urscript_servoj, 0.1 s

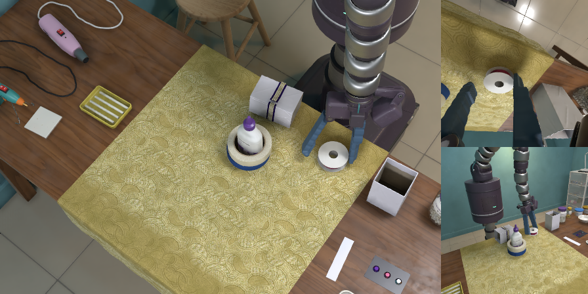R joints -30 20 5 33 3 -10 -13, 438 228 25, 27 17 -95, -51 86 0, 98. Torso joints 277. Camera 1160 486 1448, -34 -33 -88, -61 79 -6
servoj([-0.5197, 0.3428, 0.0832, 0.5737, 0.0559, -0.1708, -0.2276])
rq_move(40)
set_torso([0.277])

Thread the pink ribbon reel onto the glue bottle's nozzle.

servoj([-0.5244, 0.3427, 0.0774, 0.5746, 0.0673, -0.1733, -0.2241])
rq_move(128)
